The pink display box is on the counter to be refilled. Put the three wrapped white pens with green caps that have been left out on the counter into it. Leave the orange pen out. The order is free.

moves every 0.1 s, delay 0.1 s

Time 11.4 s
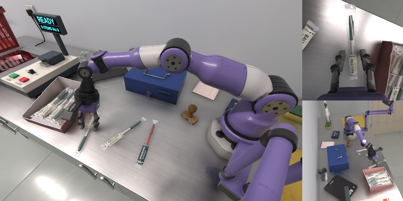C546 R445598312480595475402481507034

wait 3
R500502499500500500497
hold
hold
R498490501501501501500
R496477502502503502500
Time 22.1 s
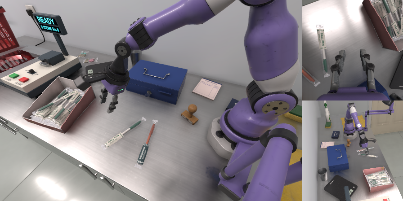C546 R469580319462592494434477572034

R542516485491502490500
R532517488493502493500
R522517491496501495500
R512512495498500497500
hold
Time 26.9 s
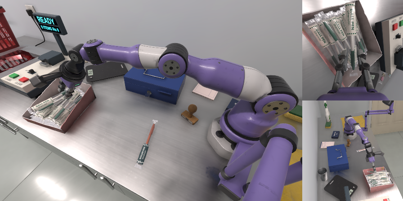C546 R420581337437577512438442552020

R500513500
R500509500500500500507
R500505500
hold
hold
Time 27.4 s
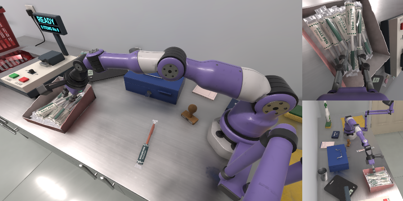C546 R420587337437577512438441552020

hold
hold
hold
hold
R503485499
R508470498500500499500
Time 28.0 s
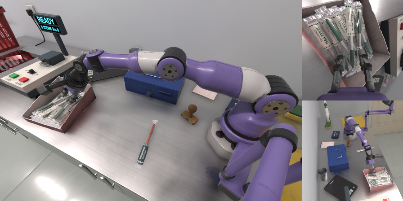C546 R420587337437577512438441552027

R516464496499500496500
R524464494499500493540
R529467493499500493540
R531473492499500493540
R528480493499500494540
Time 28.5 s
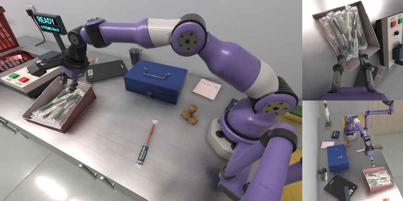C546 R430568335443581511434447552027

R523487495499500495540
R513494497500500497535
hold
R501500500
hold
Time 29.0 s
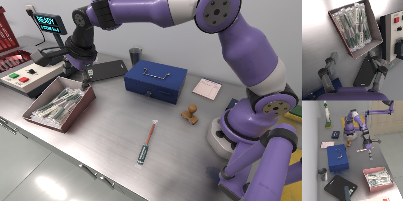C546 R439562332449585511430451553068

hold
hold
hold
hold
hold
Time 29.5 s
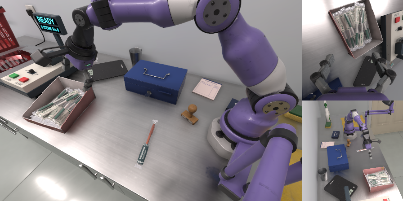C546 R439562332449585511430452553082

hold
hold
hold
hold
hold
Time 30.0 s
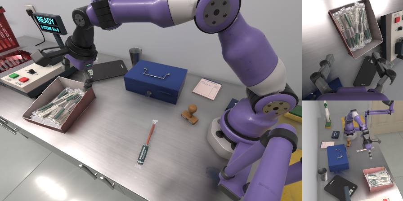C546 R439562332449585511430452553082

done
